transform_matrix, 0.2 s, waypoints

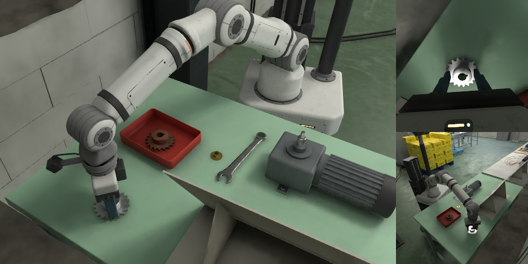R 684 -326 19, 0 0 -100, -84 -54 0, 56. Camera 1118 -13 686, -72 -18 -67, -26 97 1
matrix: 0.541 -0.841 -0.004 0.684 -0.841 -0.541 0.005 -0.326 -0.006 0.001 -1.000 0.019; gripper: 0.056

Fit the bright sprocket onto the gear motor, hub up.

matrix: 0.541 -0.841 -0.004 0.684 -0.841 -0.541 0.005 -0.325 -0.006 0.001 -1.000 0.020; gripper: 0.047
